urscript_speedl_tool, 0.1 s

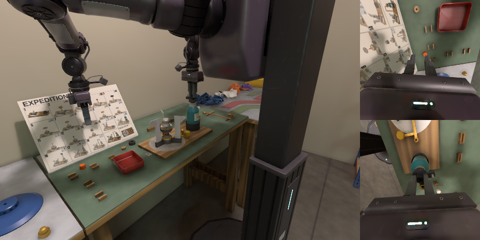R 58 229 939, 0 100 0, -69 0 72, 17. L -372 253 673, 0 100 0, 52 0 -85, 22. Base. Camera 434, -1 36 93, 100 4 0

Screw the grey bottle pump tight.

speedl(in_tool([0.001, -0.004, 0.020, 0.01, -0.01, 0.16]), a=5) # right
rq_move(255) # right
speedl(in_tool([0.000, 0.000, 0.000, 0.00, 0.00, 0.00]), a=5) # left
rq_move(203) # left
set_base([0.000, 0.000, 0.00])
